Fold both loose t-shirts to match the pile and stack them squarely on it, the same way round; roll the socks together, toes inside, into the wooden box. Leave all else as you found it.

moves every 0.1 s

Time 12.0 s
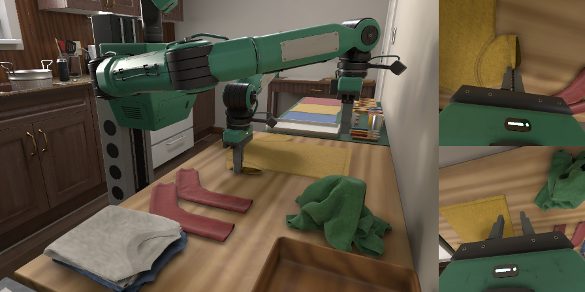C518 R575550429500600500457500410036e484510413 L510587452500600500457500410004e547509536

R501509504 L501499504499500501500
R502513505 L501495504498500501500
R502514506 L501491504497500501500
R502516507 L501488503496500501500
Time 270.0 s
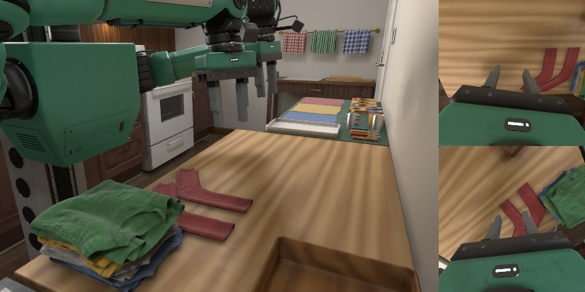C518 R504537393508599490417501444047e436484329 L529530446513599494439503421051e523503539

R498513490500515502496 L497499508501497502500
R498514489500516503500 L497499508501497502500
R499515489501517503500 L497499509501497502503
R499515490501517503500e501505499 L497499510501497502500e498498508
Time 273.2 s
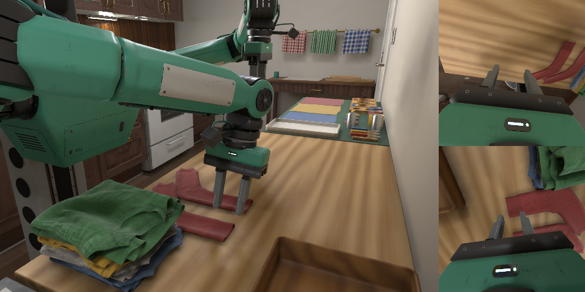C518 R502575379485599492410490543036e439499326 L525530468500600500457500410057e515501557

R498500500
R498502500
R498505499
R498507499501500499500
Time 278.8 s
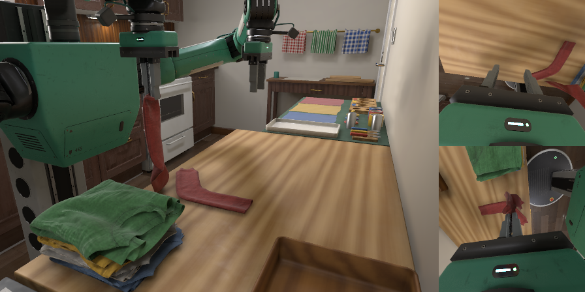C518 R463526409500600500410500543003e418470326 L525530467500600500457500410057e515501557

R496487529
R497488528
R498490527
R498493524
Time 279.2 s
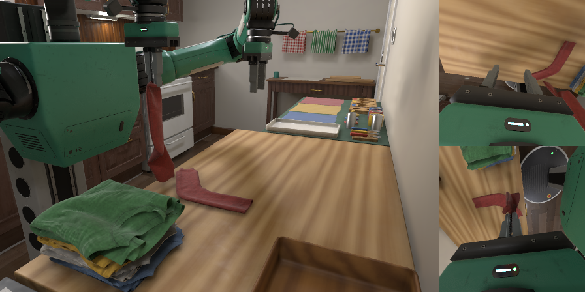C518 R462521421500600500410500543003e425464335 L525530468500600500457500410057e515501557

R499494520
R499496511e504494509
hold
hold
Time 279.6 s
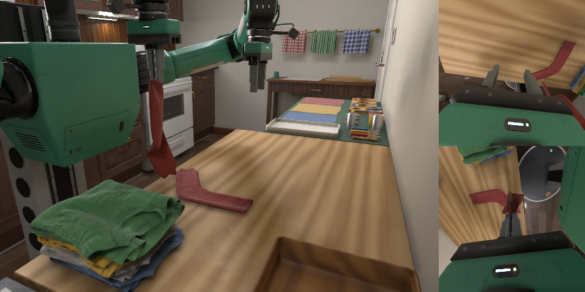C518 R462520426500600500410500543003e427461339 L525530468500600500457500410057e515501557

hold
R499500500
hold
hold
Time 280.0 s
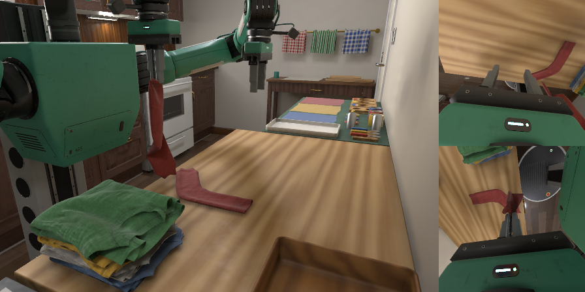C518 R462520426500600500410500543003e427461339 L525530468500600500457500410057e515501557

hold
hold
hold
hold
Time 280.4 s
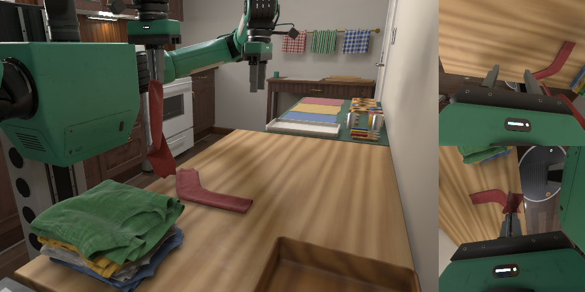C518 R462520426500600500410500543003e427461339 L525530468500600500457500410057e515501557

hold
hold
hold
hold
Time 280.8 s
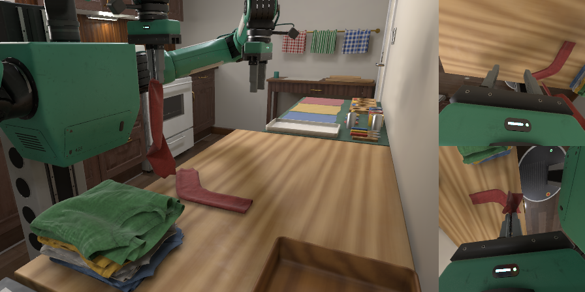C518 R462520426500600500410500543003e427461339 L525530468500600500457500410057e515501557

hold
R500498505
R501497511
R503497515
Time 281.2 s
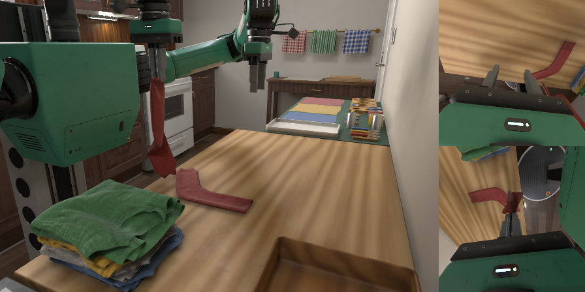C518 R463520429500600500410500543003e429460341 L525530468500600500457500410057e515501557

R504497517
R504497517
R504497517
R504498518
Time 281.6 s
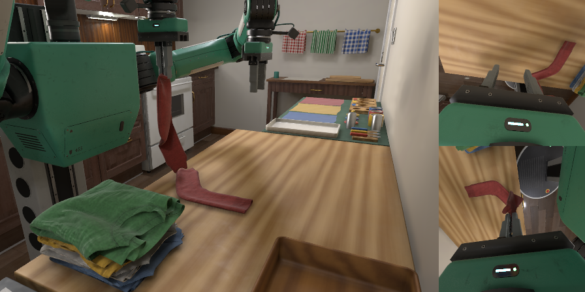C518 R465519436499600500410500543003e433459348 L525530468500600500457500410057e515501557

R504498518
R504498516
R504498514
R503499511e505497511
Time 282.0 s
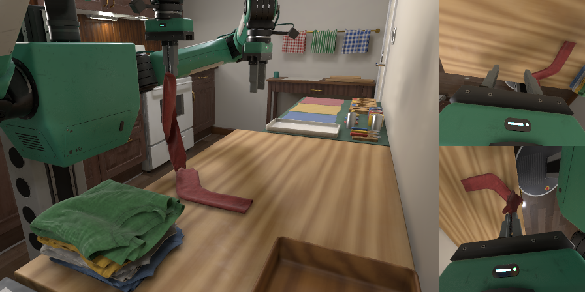C518 R468518444499600500410500543003e438458355 L525530468500600500457500410057e515501557

R502499508
R501499505
R500500503
R500502501
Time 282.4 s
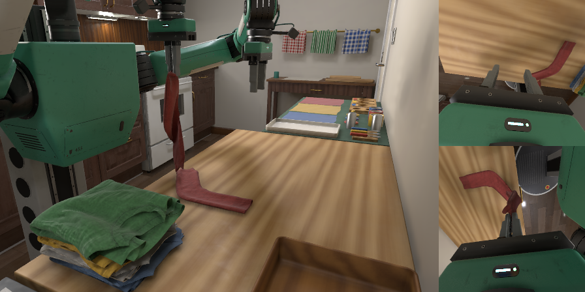C518 R469518446500600500410500543003e439457358 L525530468500600500457500410057e515500557

R500503500
R501504499
R501506499
R501507499
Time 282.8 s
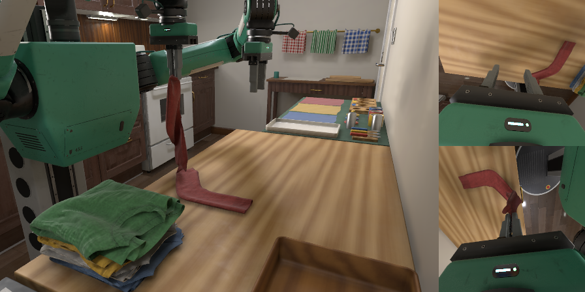C518 R470521446500600500410500543003e440458358 L525530468500600500457500410057e515500557

R501507499
R501507498
R501507498
R501506498
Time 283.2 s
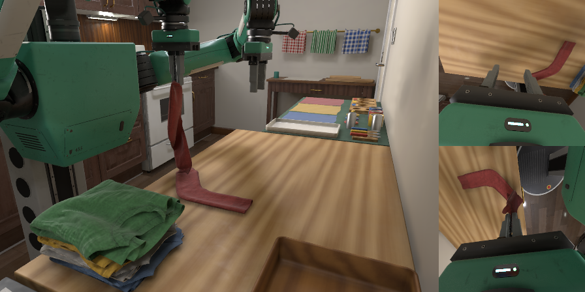C518 R471524446500600500410500543003e441459358 L525530468500600500457500410057e515500557

R501505499
R500503499
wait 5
R498499499
hold
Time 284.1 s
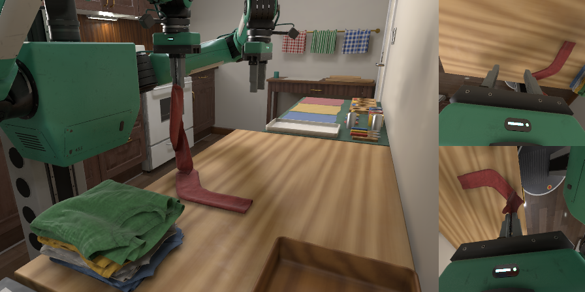C518 R471526445500600500410500543003e442460358 L525530468500600500457500410057e515500557

hold
hold
R498495500
R498491500
R498488500
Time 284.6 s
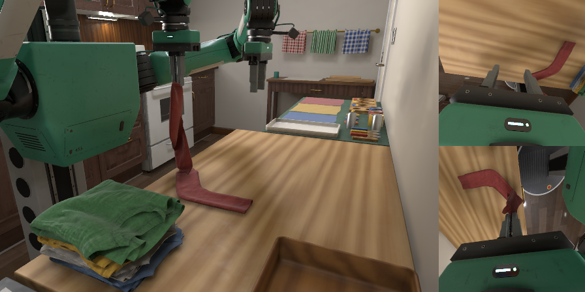C518 R471524446500600500410500543003e441459358 L525530468500600500457500410057e515500557

R499487500
R499487501
R498489502
R498491503
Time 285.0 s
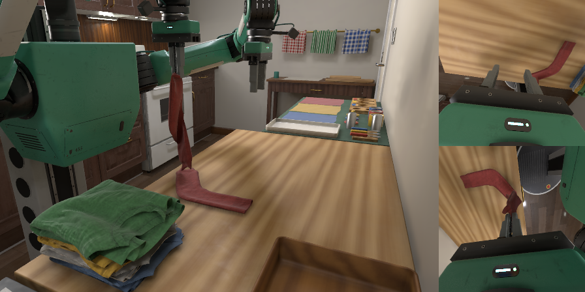C518 R471519446500600500410500543003e440458358 L525530468500600500457500410057e515500557

R498493503
R498494505
R497495506
R497496507
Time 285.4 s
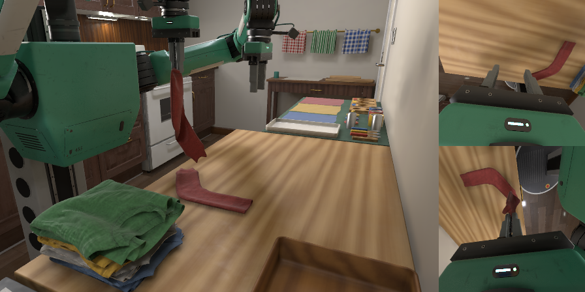C518 R471516448500600500410500543003e440457360 L525530468500600500457500410057e515500557

R497497508e500497507
R498498507e500497507
R498499506
R498499503
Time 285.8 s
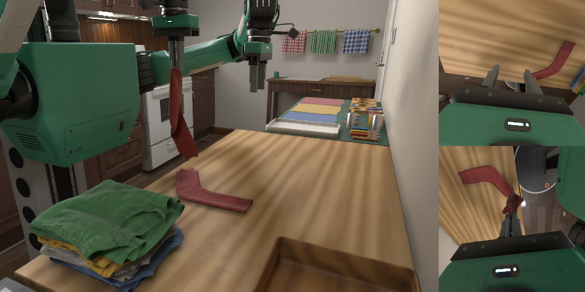C518 R470516452500600500410500543003e440455364 L525530468500600500457500410057e515501557

hold
hold
hold
hold
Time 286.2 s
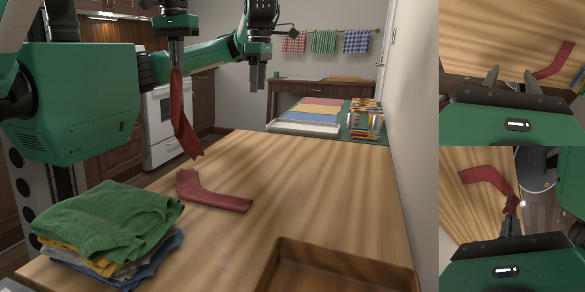C518 R470516452500600500410500543003e440455364 L525530468500600500457500410057e515501557

hold
hold
hold
hold
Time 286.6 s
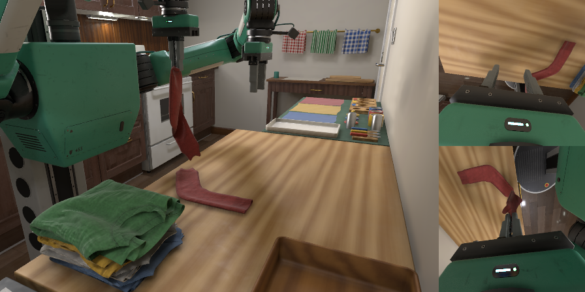C518 R470516452500600500410500543003e440455364 L525530468500600500457500410057e515501557

hold
hold
hold
hold
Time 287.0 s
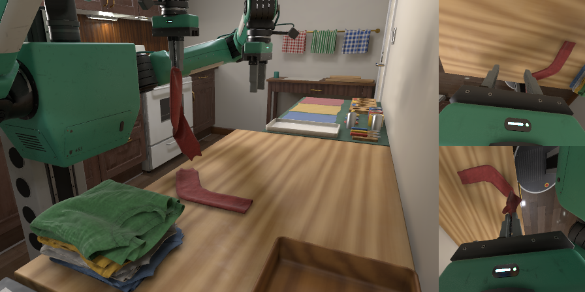C518 R470516452500600500410500543003e440455364 L525530468500600500457500410057e515501557

hold
hold
hold
hold
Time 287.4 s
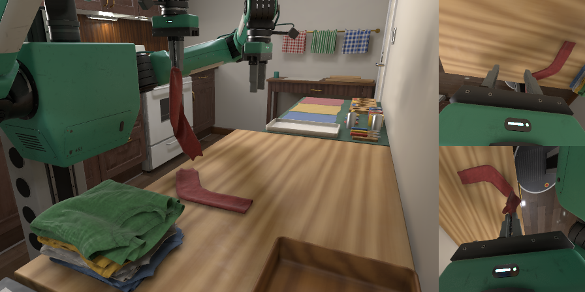C518 R470516452500600500410500543003e440455364 L525530468500600500457500410057e515501557

hold
hold
hold
hold
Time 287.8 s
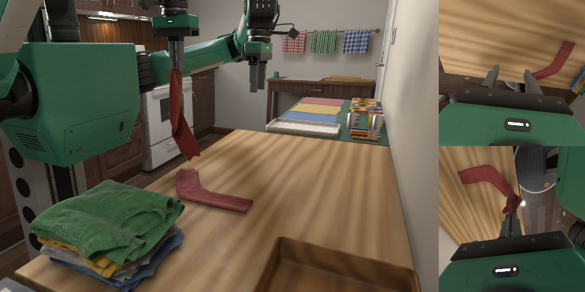C518 R470516452500600500410500543003e440455364 L525530468500600500457500410057e515501557

hold
hold
hold
hold
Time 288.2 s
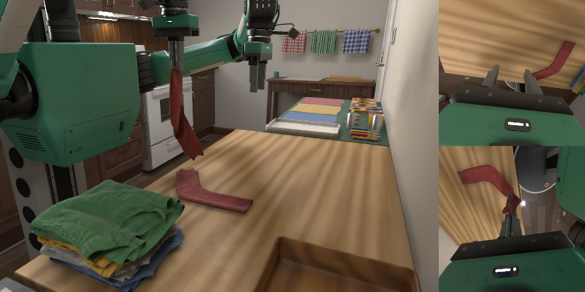C518 R470516452500600500410500543003e440455364 L525530468500600500457500410057e515501557

hold
hold
hold
hold
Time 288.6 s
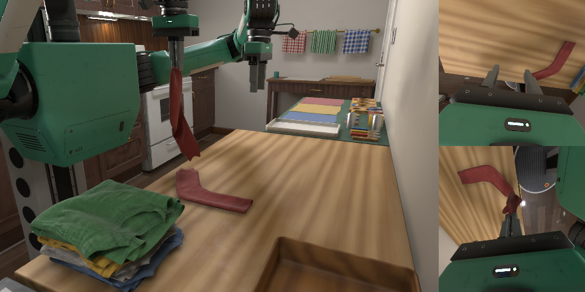C518 R470516452500600500410500543003e440455364 L525530468500600500457500410057e515501557

hold
hold
hold
hold
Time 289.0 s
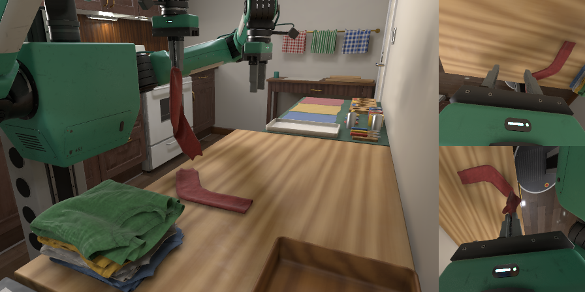C518 R470516452500600500410500543003e440455364 L525530468500600500457500410057e515501557

hold
hold
hold
hold
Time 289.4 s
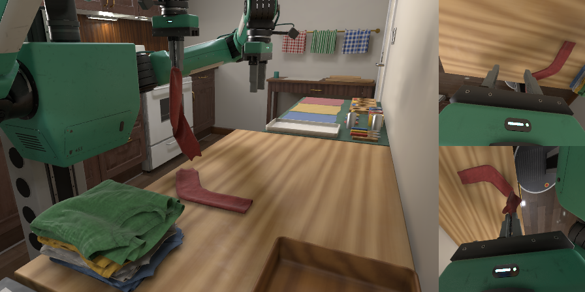C518 R470516452500600500410500543003e440455364 L525530468500600500457500410057e515501557

hold
hold
R496499501
R494499503
R493500503
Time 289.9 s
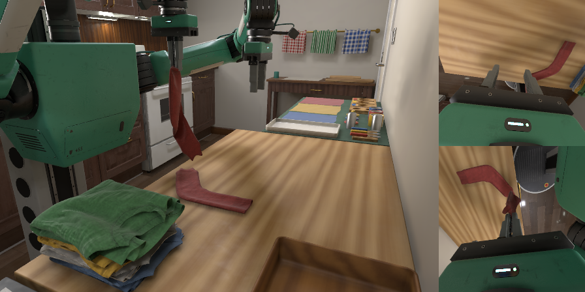C518 R469516453500600500410500543003e440455364 L525530468500600500457500410057e515501557

R493500503
R492500503
R492500503
R492501503
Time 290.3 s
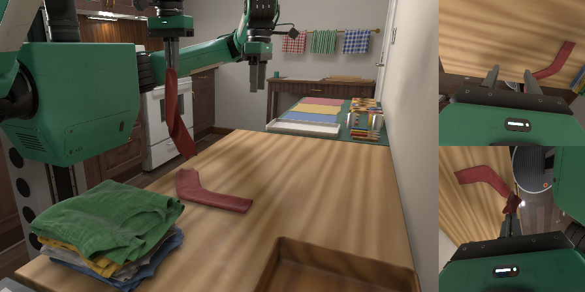C518 R466516454500600500410500543003e440454365 L525530468500600500457500410057e515501557

R493501503
R493501503
R494501502
R495502502
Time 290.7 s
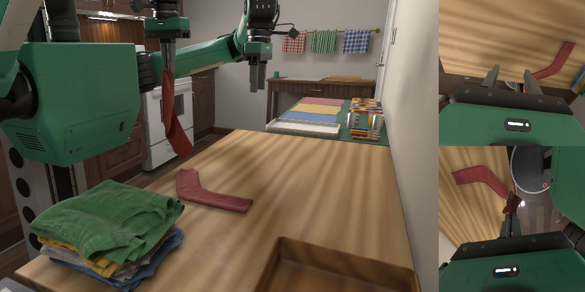C518 R464517456500600500410500543003e440454366 L525530468500600500457500410057e515501557

R495502501
R496503500
R498503499
R499505497
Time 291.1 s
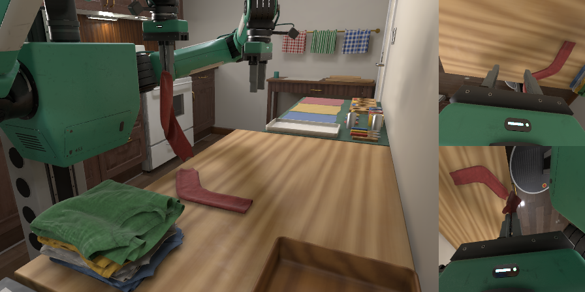C518 R463518456500600500410500543003e440454366 L525530468500600500457500410057e515501557

R498506495
R498507493
R498508492
R498509492
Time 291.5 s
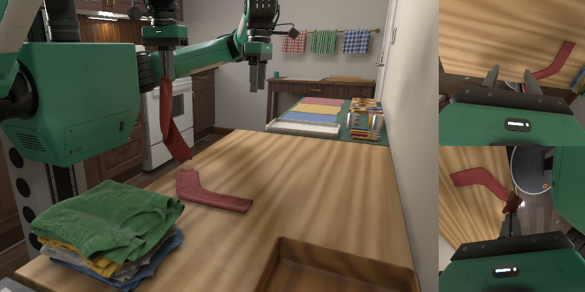C518 R463522453500600500410500543003e440455364 L525530468500600500457500410057e515501557

R498509491
R499509490
R500509488
R501510486
